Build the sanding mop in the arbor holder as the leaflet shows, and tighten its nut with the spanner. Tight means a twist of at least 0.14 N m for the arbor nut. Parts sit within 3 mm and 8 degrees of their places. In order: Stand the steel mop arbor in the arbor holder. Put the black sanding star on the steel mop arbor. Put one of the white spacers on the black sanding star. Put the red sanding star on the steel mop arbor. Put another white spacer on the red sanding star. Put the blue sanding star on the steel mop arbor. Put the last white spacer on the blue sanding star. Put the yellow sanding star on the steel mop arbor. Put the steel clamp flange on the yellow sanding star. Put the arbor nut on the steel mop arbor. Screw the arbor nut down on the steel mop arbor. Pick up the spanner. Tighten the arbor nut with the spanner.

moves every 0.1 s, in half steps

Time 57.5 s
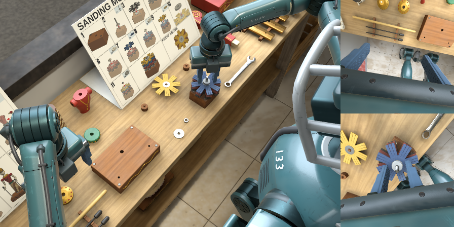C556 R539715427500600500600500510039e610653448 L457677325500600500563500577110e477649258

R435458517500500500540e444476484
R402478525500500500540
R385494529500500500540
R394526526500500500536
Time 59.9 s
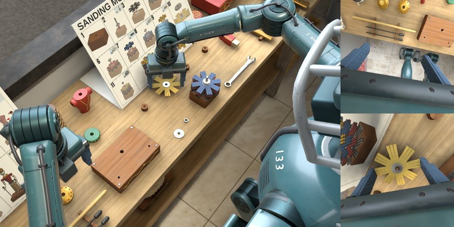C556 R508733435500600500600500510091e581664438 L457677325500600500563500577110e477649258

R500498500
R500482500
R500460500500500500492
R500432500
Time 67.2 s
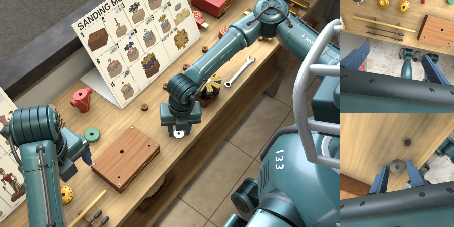C556 R518735391500600500600500509038e575661434 L457677325500600500563500577110e477649258

hold
hold
R500498500
R500480500500500500492
R503458505
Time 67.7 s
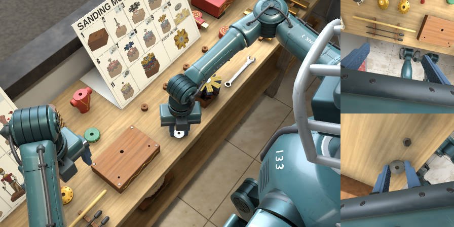C556 R518734391500600500600500510030e575660434 L457677325500600500563500577110e477649258

R513432522500498500500
R522416543500494500500
R532412559500494500500
R539418566500494498500
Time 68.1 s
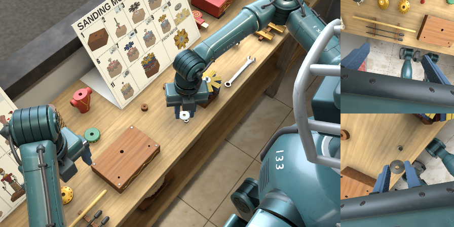C556 R522718399499600500599501513030e584652439 L457677325500600500563500577110e477649258

R546436579500494498500
R552458590500492498500e585484530
R554480594500492500500e583494526
R549496585500494500500
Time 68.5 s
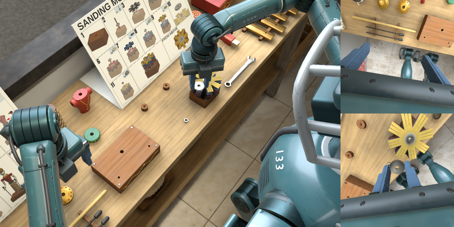C556 R533708417499600500598501518030e602649445 L457677325500600500563500577110e477649258

R536508561500496498500
R523514537
R510512517
R503506506
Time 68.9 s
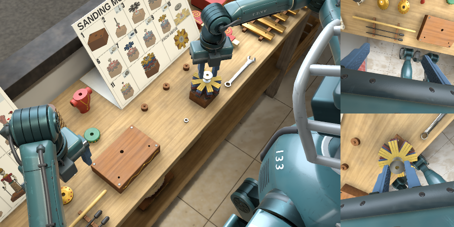C556 R539710426500600499598500520030e610651447 L457677325500600500563500577110e477649258

hold
hold
R500500500
R500504500
R500510500
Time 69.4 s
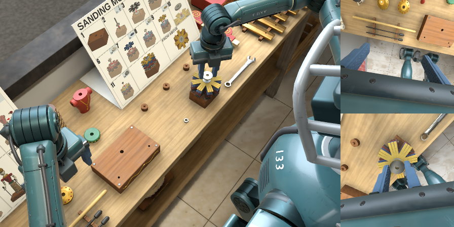C556 R539711427500600500598500520030e610651447 L457677325500600500563500577110e477649258

R502512500
R500512500
R500510500
R500510500
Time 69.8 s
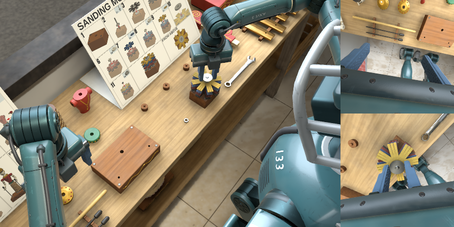C556 R539713427500600500598500520030e610652448 L457677325500600500563500577110e477649258

R500512500
R500512500
hold
hold
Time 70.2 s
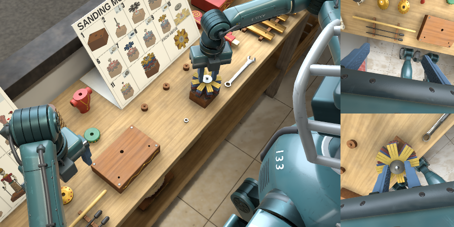C556 R539715427500600500598500520030e610653448 L457677325500600500563500577110e477649258

R500502500500498500514
R500502500500498500510
hold
hold
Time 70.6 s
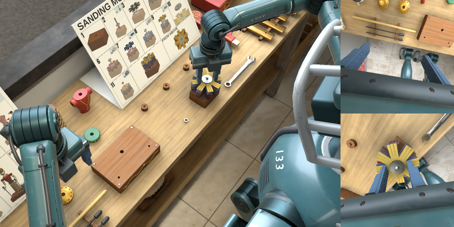C556 R539715427500600500598500521040e610653448 L457677325500600500563500577110e477649258

R500496498
R497478495
R492462487500506500485
R477466463500528500500
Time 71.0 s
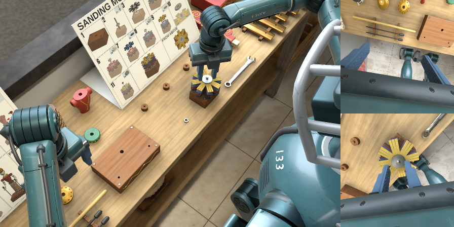C556 R538710424500600500599500516027e609652447 L457677325500600500563500577110e477649258

R462484438500554500500e446478484
R450510422500574500500e426484478
R447536416500584500500e417496472
R457566430500584502500
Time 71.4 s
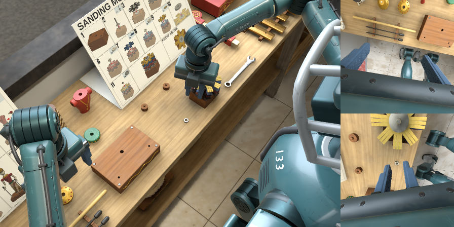C556 R529712410500600500595500470025e595649443 L457677325500600500563500577110e477649258

R471586450500578502500
R484576472500560502500
R490552484500538500500
R495528493500520500500
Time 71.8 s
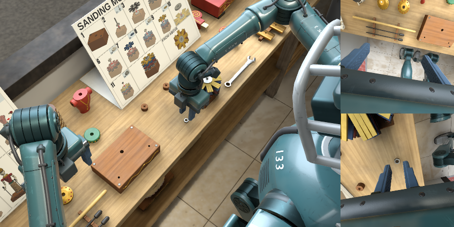C556 R524728402500600500571500430025e586655440 L457677325500600500563500577110e477649258

R499512496500508502500
R500502500
hold
hold
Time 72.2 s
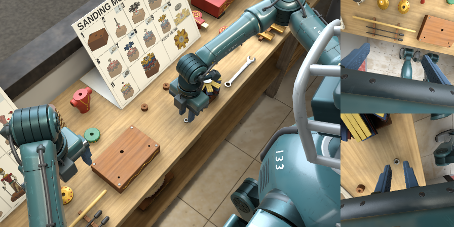C556 R524729402499600500570500429025e585656440 L457677325500600500563500577110e477649258

R500514502
R500530502
R500536502
R502530500500500500483
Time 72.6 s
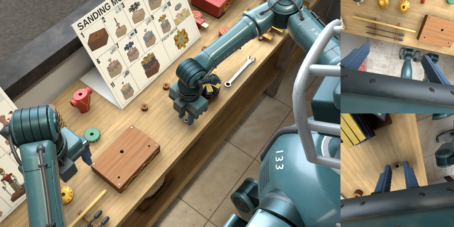C556 R524735403499600500570500429025e585658440 L457677325500600500563500577110e477649258

R502518500
hold
hold
R500496500
